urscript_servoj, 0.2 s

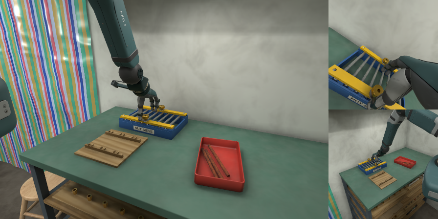R joints 20 61 95 -18 9, 659 -191 79, 13 6 -99, 89 -45 9, 82, tips 15 -2 125, 24 95 126, 7 95 125. Torso joints 765. Base. Camera -112 -331 393, 93 8 -36, 9 -100 0
servoj([0.3411, 1.0602, 1.6601, -0.3216, 0.1597])
rq_move(38)
set_thumb([0.015, -0.002, 0.125])
set_index([0.024, 0.095, 0.126])
set_middle([0.007, 0.095, 0.125])
set_torso([0.765])
set_base([0.000, 0.000, 0.0000])

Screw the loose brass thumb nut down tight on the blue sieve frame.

servoj([0.3337, 1.0628, 1.6324, -0.2862, 0.0323])
set_index([0.023, 0.096, 0.125])
